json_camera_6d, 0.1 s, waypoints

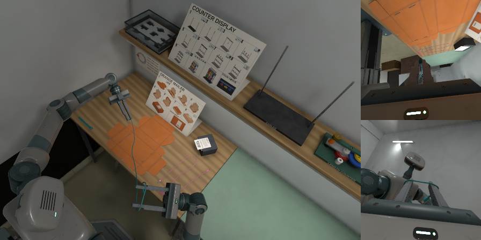R -162 280 878, -90 -24 -37, 14 -95 28, 53. L -320 -12 1485, 41 90 14, 81 -43 40, 11. Base. Camera 2308, 11 -56 -82
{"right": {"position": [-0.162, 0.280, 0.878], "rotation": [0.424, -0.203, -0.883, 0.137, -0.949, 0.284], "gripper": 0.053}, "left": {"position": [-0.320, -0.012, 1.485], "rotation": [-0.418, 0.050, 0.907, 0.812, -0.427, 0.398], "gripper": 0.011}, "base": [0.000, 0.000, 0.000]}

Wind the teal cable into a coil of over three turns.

{"right": {"position": [-0.145, 0.339, 0.938], "rotation": [0.328, -0.315, -0.890, -0.157, -0.948, 0.278], "gripper": 0.054}, "left": {"position": [-0.338, -0.074, 1.444], "rotation": [-0.420, 0.056, 0.906, 0.811, -0.425, 0.402], "gripper": 0.000}, "base": [0.000, 0.000, 0.000]}
